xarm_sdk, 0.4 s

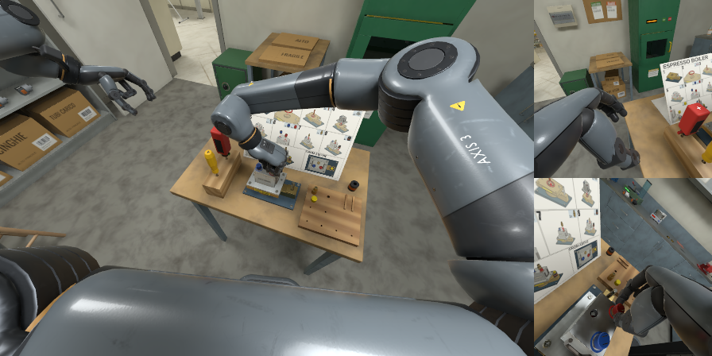R 465 19 974, 0 0 -100, -15 -99 0, 3, tips 16 33 123, 25 59 124, 6 45 64, -14 43 57. L 577 434 1114, -10 -49 -87, -98 21 0, 61, tips 17 -8 124, 27 -85 125, 6 -86 124, -13 -40 67. Base. Head 5 56. Camera 121 7 1435, 56 5 -83, 9 -100 0
right.set_servo_cartesian([464.6, 19.5, 974.0, 179.9, 0.0, -8.6])
right.set_gripper_position(24)
right.move_thumb(15.7, 32.9, 122.8)
right.move_index(24.6, 59.2, 124.3)
right.move_middle(5.6, 45.1, 63.6)
right.move_ring(-13.6, 43.1, 56.8)
left.set_servo_cartesian([576.6, 434.1, 1113.8, -179.8, -30.0, -102.0])
left.set_gripper_position(538)
left.move_thumb(16.7, -8.2, 123.5)
left.move_index(27.0, -85.0, 125.1)
left.move_middle(5.6, -85.8, 124.1)
left.move_ring(-13.1, -40.1, 66.6)
base.move(0.0, 0.0, 0.0)
head.move(5.3, 56.0)

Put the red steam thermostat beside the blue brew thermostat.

right.set_servo_cartesian([466.8, 23.6, 974.9, 180.4, 0.3, -52.3])
right.set_gripper_position(0)
right.move_thumb(20.4, 50.3, 117.0)
right.move_index(23.6, 43.4, 117.9)
right.move_middle(5.6, 45.2, 63.6)
right.move_ring(-13.5, 43.2, 56.8)
left.set_servo_cartesian([576.5, 434.1, 1113.7, -179.8, -30.0, -102.0])
left.set_gripper_position(539)
left.move_thumb(16.8, -8.2, 123.5)
left.move_index(26.9, -85.2, 125.1)
left.move_ring(-13.4, -40.9, 65.9)
